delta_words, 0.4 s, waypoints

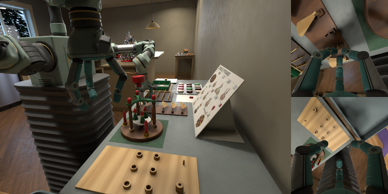R -116 115 333, 1 100 -2, -100 1 -8, 67, tips 0 -42 147, 36 21 146, -37 21 147. L -16 323 850, 5 98 18, -27 19 -94, 13, tips 0 15 147, 13 -7 147, -13 -7 147. Base. Camera 401, -1 33 94, 100 4 0

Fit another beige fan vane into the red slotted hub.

R right 0 tipaway 0 open 1t500499500i501501500m500500500 L left 1 down 31 away 1 tipaway 1 ccw 1t500500500i500500500m500500500 B500500500
